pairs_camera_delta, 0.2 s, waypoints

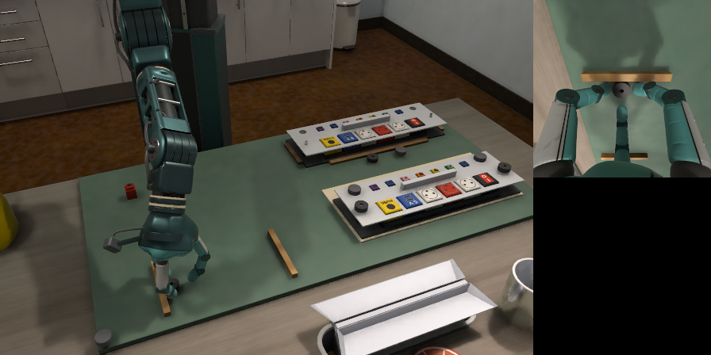R -164 184 867, 0 79 61, 16 -60 78, 38, tips 0 -28 152, 23 13 152, -24 14 153. Base. Camera 1457, -1 -79 -61

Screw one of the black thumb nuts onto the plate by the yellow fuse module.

position x=+0 y=+4 z=+3 rotation rx=+0.0 ry=+0.0 rz=-0.1 thumb thumb_x=+0 thumb_y=+0 thumb_z=+0 index index_x=+0 index_y=+0 index_z=+0 middle middle_x=+1 middle_y=-1 middle_z=+0 | base forward=+0 left=+0 turn_left=+0.0
